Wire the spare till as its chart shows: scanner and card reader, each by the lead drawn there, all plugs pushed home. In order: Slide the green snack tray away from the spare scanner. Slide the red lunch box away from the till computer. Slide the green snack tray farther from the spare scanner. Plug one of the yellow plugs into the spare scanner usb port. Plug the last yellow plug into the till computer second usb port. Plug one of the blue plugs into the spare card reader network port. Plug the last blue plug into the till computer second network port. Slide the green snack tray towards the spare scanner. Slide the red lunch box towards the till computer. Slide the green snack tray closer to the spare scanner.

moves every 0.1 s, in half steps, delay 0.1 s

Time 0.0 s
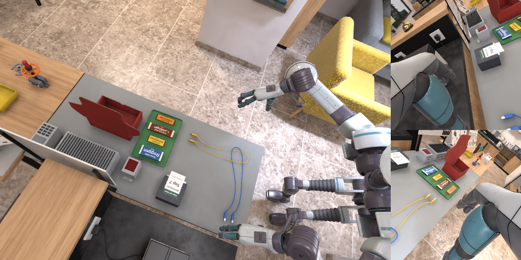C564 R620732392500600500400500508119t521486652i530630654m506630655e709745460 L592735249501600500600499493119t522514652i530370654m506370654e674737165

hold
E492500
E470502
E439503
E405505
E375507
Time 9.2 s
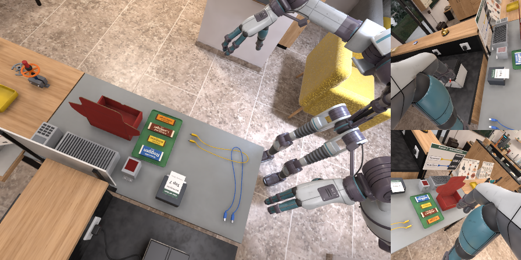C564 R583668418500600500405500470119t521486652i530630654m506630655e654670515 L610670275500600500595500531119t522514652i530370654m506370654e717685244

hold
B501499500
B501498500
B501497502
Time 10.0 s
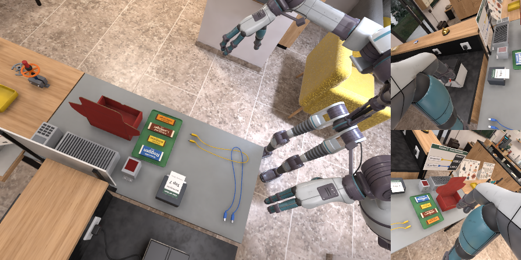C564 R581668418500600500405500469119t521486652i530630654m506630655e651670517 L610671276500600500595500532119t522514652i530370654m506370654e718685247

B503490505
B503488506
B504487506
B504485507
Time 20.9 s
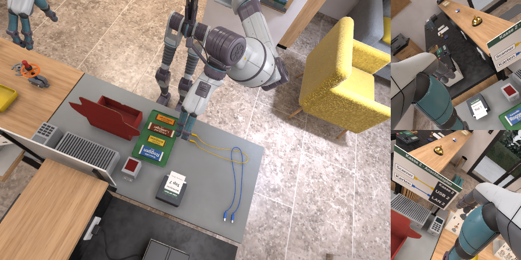C564 R402668406500600500465500406119t521486652i530630654m506630655e369670522 L531670339500600500535500594119t522514652i530370654m506370654e621685405

E564490
hold
hold
hold
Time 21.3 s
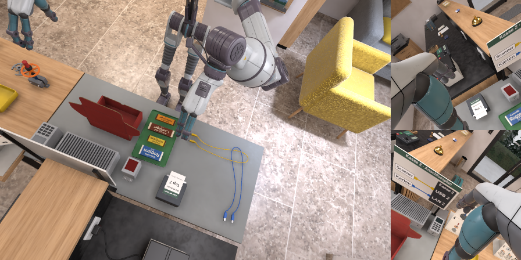C564 R402668406500600500465500406119t521486652i530630654m506630655e369670522 L531670339500600500535500594119t522514652i530370654m506370654e621685405

hold
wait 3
E489505
E464517
E432533
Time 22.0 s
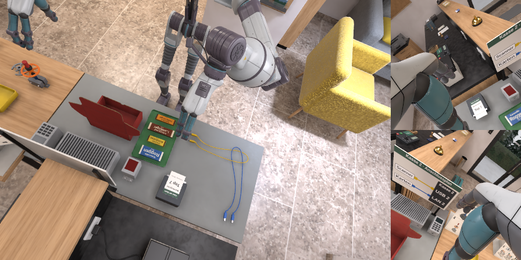C564 R402668406500600500465500406119t521486652i530630654m506630655e369670522 L531670339500600500535500594119t522514652i530370654m506370654e621685405

E407545
E401548
E417540
hold
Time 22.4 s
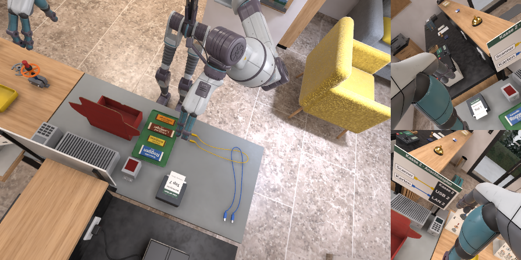C564 R402668406500600500465500406119t521486652i530630654m506630655e369670522 L531670339500600500535500594119t522514652i530370654m506370654e621685405

hold
hold
hold
hold
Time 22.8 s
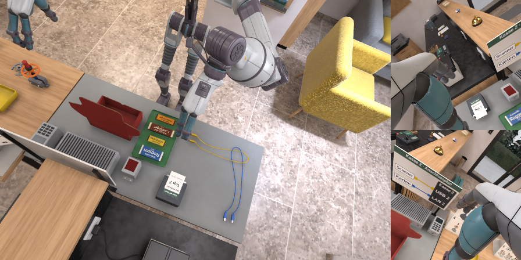C564 R402668406500600500465500406119t521486652i530630654m506630655e369670522 L531670339500600500535500594119t522514652i530370654m506370654e621685405

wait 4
R504502500501498497500
R507504501500498496500
R509506500500498496500
R512508501501496493500e498498505
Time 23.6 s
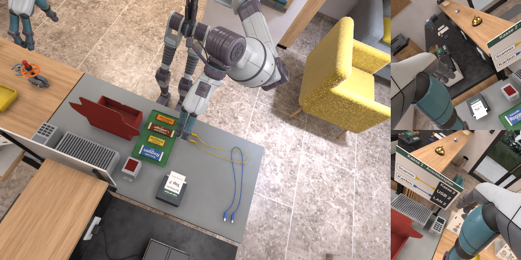C564 R403668406501600500466501406119t521486652i530630654m506630655e369671522 L531670339500600500535500594119t522514652i530370654m506370654e621685405

R516510501502494490500e497496508
R520510504501494488500e498498510
R524510504502494486500e498500510
R526512503503494483500e498500510
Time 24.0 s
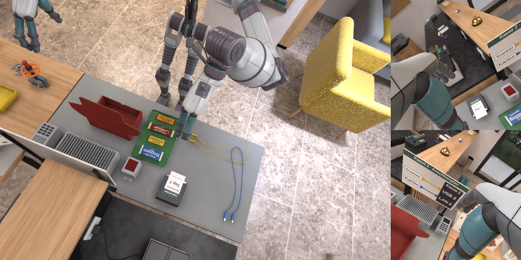C564 R406670407507600501469503405119t521486652i530630654m506630655e368670524 L531670339500600500535500594119t522514652i530370654m506370654e621685405

R529514504502494481500e496500511
R531512505501492479500e495502513
R535512507502492477500e496502515
R536508509503492474500e496500515
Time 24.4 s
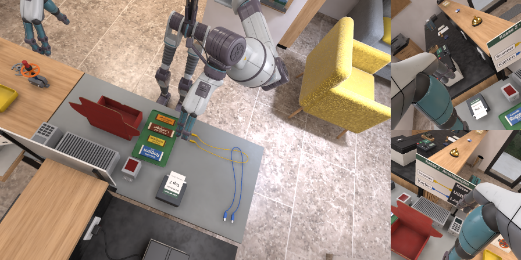C564 R412673408519598503474508404119t521486652i530630654m506630655e368670526 L531671339500600500535499594119t522514652i530370654m506370654e621685405

R538506510504494471500e496500515
R541508511505494469500e495502518
R543502510504494467500e496500520
R542498513503494465500e495500522
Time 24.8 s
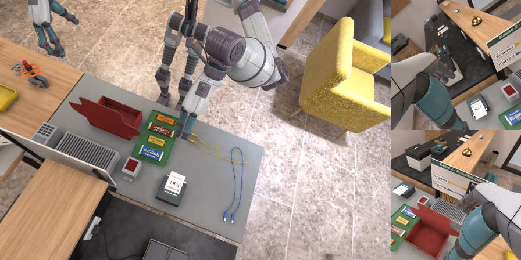C564 R421674410537592507481515403119t521486652i530630654m506630655e367670529 L531671339500600500535499594119t522514652i530370654m506370654e621685405

R543494514504496462500e495502522
R543492514505498460500e495504522
R542482513506498457500e495500522
R538480513506500454500e496500524
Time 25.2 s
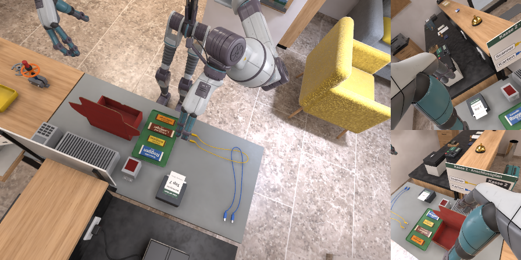C564 R431672413559580511489521403119t521486652i530630654m506630655e366670533 L531671339500600500535500594119t522514652i530370654m506370654e621685405

R535474512507502452500e495502527
R530466512506504450500e495500527
R525464510508506449500e495502527
R518456505509508446500e496502529
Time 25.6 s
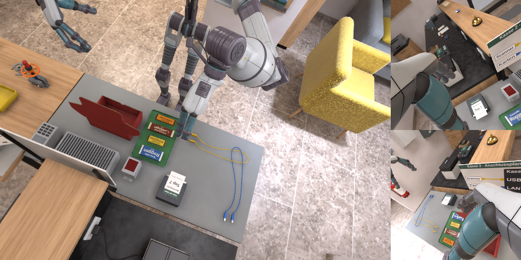C564 R440666415581557513496528404119t521486652i530630654m506630655e366670537 L531670339500600500535500594119t522514652i530370654m506370654e621685405

R510452502511510445500e498500528
R500450500511512445500e497500530
R492448497512512443500e496500529
R483448493515514441500e498500528
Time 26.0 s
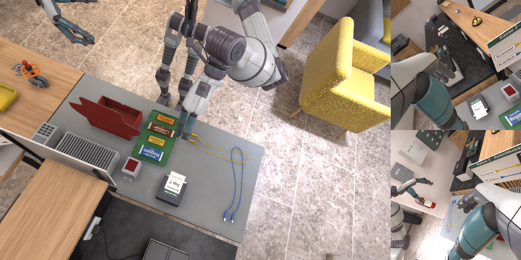C564 R443655416597523510502535406119t521486652i530630654m506630655e365670543 L531670339500600500535500594119t522514652i530370654m506370654e621685405

R477446489518514442500e498500528
R474450488520514441500e499498525
R471458487524514441500e498502523
R471460487524512441500e499500521
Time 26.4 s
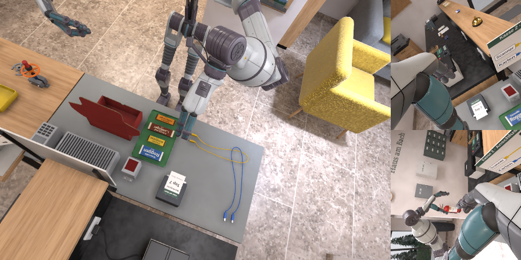C564 R439642414598482501509544410119t521486652i530630654m506630655e365670548 L531670339500600500535500594119t522514652i530370654m506370654e621685405

R471464487526508440500e500498518
R473470486529506441500e499498516
R473476486532504442500e500500513
R475486486533502441500e500502513
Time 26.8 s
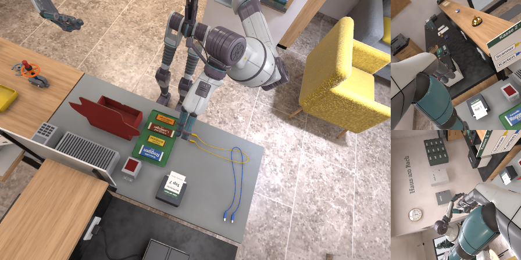C564 R432633410583445488524553419119t521486652i530630654m506630655e364669552 L531670339500600500535500594119t522514652i530370654m506370654e621685405

R474490484533500441500e500498509
R472500480535498440500e499498507
R471508477536498442500e499500507
R469516478539500443500e501500511
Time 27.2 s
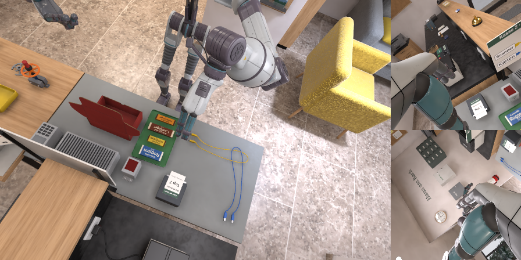C564 R426630406554421472547556432119t521486652i530630654m506630655e364669554 L531671339500600501535499594119t522514652i530370654m506370654e621685405

R469526478539500443500e501500511
R468538476540500442500e500500509
R470546475541498444500e499500507
R469552473543498443500e500498509
